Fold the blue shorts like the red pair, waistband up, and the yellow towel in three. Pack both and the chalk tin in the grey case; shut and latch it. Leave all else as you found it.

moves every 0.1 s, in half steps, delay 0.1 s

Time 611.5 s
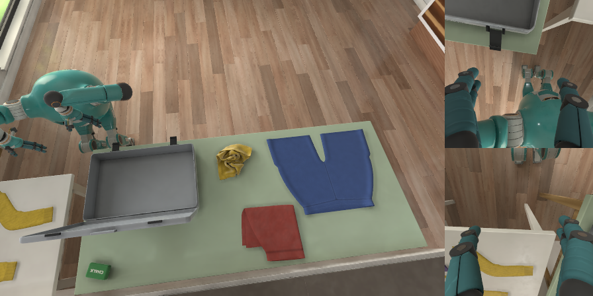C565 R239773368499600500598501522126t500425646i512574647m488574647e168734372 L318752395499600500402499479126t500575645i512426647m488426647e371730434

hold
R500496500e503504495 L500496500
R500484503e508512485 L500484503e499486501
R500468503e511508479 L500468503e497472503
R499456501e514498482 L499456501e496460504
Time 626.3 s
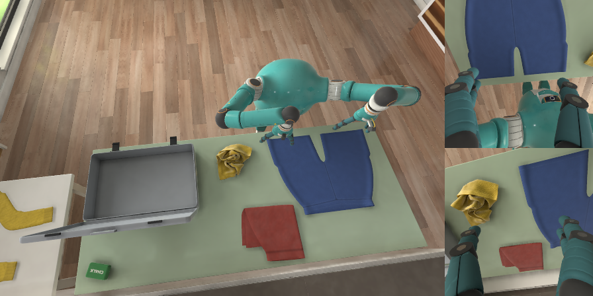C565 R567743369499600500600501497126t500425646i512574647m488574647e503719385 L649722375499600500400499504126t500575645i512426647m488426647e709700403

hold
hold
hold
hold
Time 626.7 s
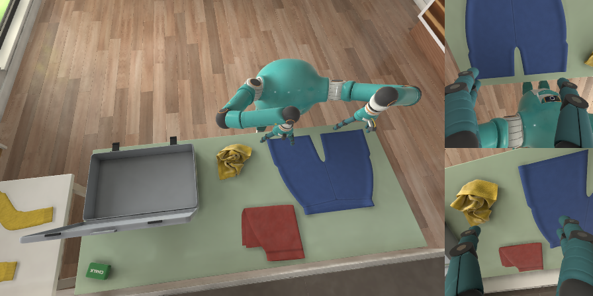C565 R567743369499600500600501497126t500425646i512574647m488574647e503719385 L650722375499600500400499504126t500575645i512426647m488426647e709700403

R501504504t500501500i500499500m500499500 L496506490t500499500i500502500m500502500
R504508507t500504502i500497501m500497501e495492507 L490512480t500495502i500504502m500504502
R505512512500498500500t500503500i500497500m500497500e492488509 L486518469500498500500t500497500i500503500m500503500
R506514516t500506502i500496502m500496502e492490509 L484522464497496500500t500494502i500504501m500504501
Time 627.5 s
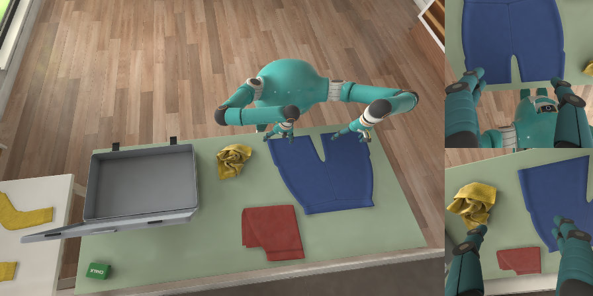C565 R569748373499600500600501499110t500437649i512564649m488564649e501716388 L644729364499600499400500502111t500563649i512436649m488436649e704702397

R509524519t500500498i500498499m500498499e494492508 L477534453497496500500t500500499i500502499m500502499
R509524519500498497500t500506499i500496499m500496499e496504501 L480534454t500494499i500504499m500504499
R509526519501496499500t500504499i500496499m500496499e497508497 L481536455497498500500t500496500i500504500m500504500
R507524517500496500500t500508500i500493500m500493500 L479536455497496500500t500493500i500504500m500504500
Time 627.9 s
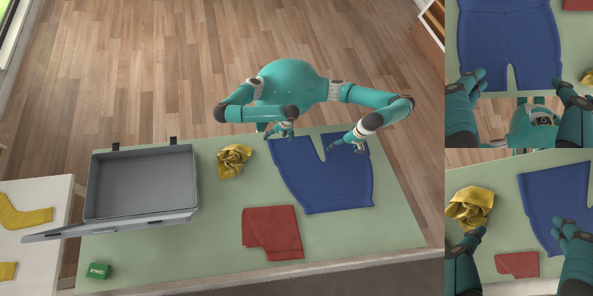C565 R571753378500600500600500501110t500435646i512563647m488563647e500714390 L640736353500600498400500499109t500564646i512438647m488438647e700704392

R507526517500496500500t500507500 L477536456497496500500t500493500i500505500m500505500
R505528517t500505500i500494500m500494500 L478540458497496500500t500495500i500509500m500509500
R505528517500498500500t500507500i500495500m500495500 L480540456t500493500i500505500m500505500
R507528517500496500500t500507500i500495500m500495500 L481540458497498500500t500493500i500505500m500505500
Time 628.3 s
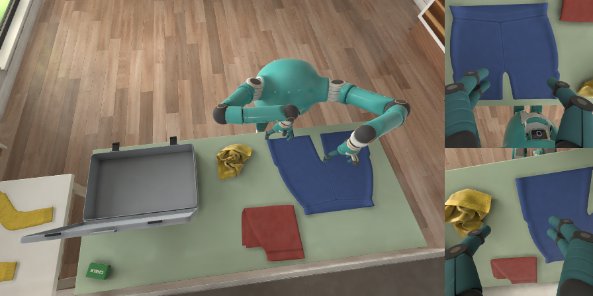C565 R572759382500600500600500504096t500444645i512556647m488556647e500715389 L635745344500600496400500496095t500556646i512444647m488444647e695706386

R507530517t500507500i500495500m500495500 L480540459497496500500t500493500i500505500m500505500
R506530516500496500500t500507500i500495500m500495500 L480540459497496500500t500494500i500509500m500509500
R503530516t500506500i500495500m500495500 L481542461497498500500t500494500i500505500m500505500
R503530516501498499500t500506500i500491500m500491500 L481542461497498500500t500494500i500505500m500505500
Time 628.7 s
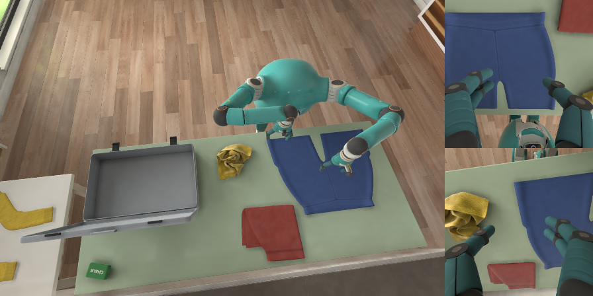C565 R574765385499600500600501507082t500451645i512551646m488551646e500718388 L630754334500600495400500494081t500549646i512451647m488451647e689710381

R505532514501496499500t500505500i500495500m500495500 L481544461497496500500t500494500i500505500m500505500
R505532514t500506500i500492500m500492500 L480544462497496500500t500494500i500509500m500509500e473514484
R503532516500498500500t500506500 L481546463497496500500t500494500i500505500m500505500
R502534514500496500500t500504500i500491500m500491500e500506497 L481544463i500505500m500505500
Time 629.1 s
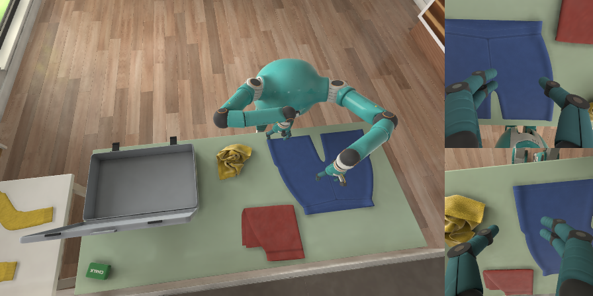C565 R575772389500600500600500509069t500458646i512544647m488544647e501721386 L626763326501600494400500492068t500542646i512457647m488457647e683714377

R502534511t500504500i500495500m500495500e500506497 L481544463497498500500t500495500i500505500m500505500
R501534513500498500500t500505500i500495500m500495500e502516493 L482546465497496500500t500495500i500505500m500505500
R501534513500498500500t500505500i500495500m500495500e500520492 L482546465497496500500t500495500i500505500m500505500
R502534511499496499500t500505500i500495500m500495500e500514494 L482546465t500496500i500505500m500505500
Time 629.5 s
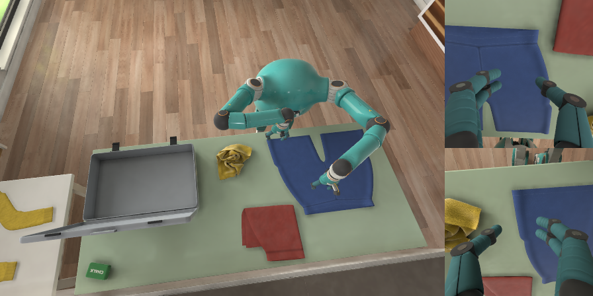C565 R575780392500600500599500511056t500463646i512536647m488536647e501723385 L622773318501600492401500489056t500536646i512463647m488463647e677719373

R501536513t500502500i500498500m500498500 L482548468i500505500m500505500
R499536511500500500500t500509498i500494499m500494499 L483550469t500493498i500505499m500505499
R501538510t500501500i500498500m500498500 L483552469t500499500i500502500m500502500
R501538510t500505499i500496499m500496499 L485552471i500501500m500501500
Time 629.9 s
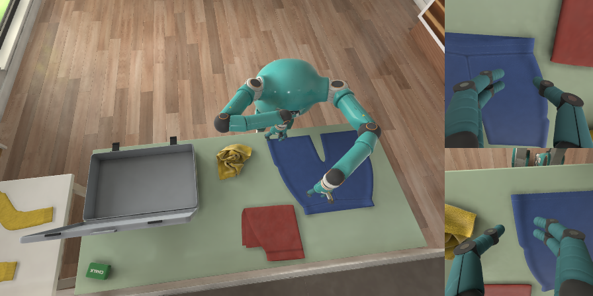C565 R575787394500600500599500512047t500468645i512532646m488532646e501727384 L618784310501600492401500488046t500531646i512469647m488469647e669726369

R500536508t500497501i500500501m500500501 L486548475
R501534507 L487542479t500501500
R500528506 L491534484
R498520504 L494526487
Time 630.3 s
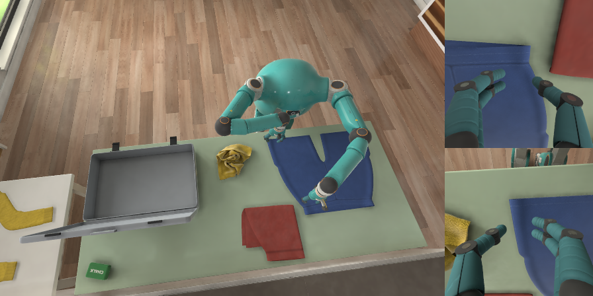C565 R575795396500600500599500512043t500470645i512530647m488530647e502732382 L615794305501600492401500488045t500531646i512469646m488469646e662733367

R500510503 L496514493
hold
hold
R500506500 L500506500
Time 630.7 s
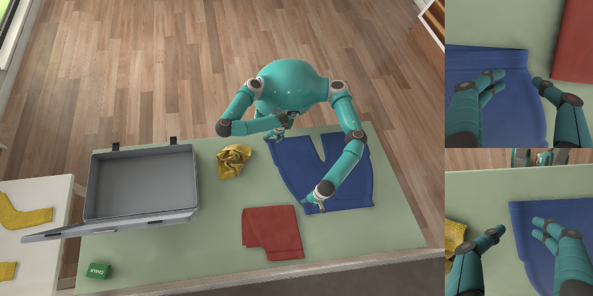C565 R575798397500600500599500512045t500469646i512530647m488530647e502733381 L614798303501600492401500488045t500531646i512469646m488469646e660735366

R500514500 L500514497
R500520500 L499522496
R500524500 L500526494
R500528500 L500528494499498499500
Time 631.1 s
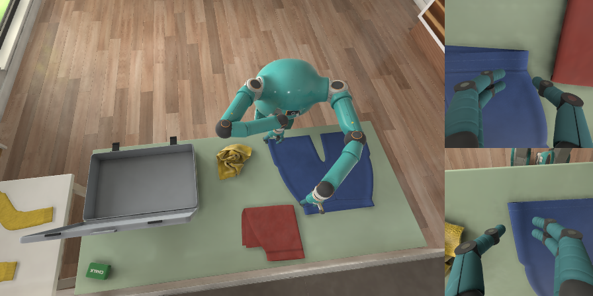C565 R575801397500600500599500512045t500469646i512530647m488530647e503735381 L614802302501600492401500488045t500531646i512469646m488469646e660737366

R501528499 L500526494
R501522499 L500522494
R501516499 L500516497
L500508500
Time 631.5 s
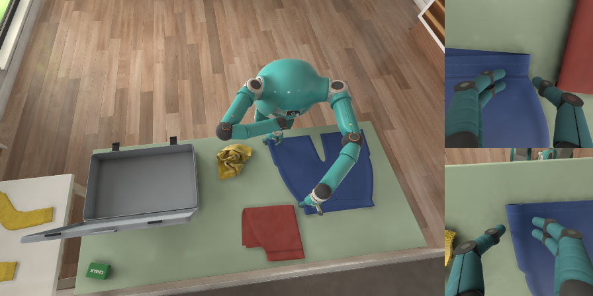C565 R575807397500600500599500512045t500469646i512530647m488530647e503739380 L614807301501600491401500487045t500531646i512469646m488469646e658740366

L500502500
R500500500
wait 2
R499502501 L500502500
R499504501 L500506500
R500506500 L501508499
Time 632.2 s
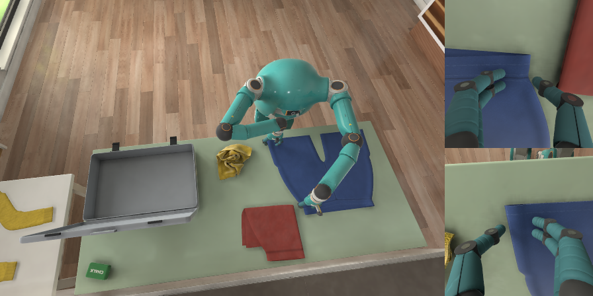C565 R575808397500600500599500512045t500469646i512530647m488530647e503740380 L614808301501600491401500487045t500531646i512469646m488469646e658741366

R500506500 L501506499
R500506500 L500506500
R500504500 L500508500
R500504500 L500508500
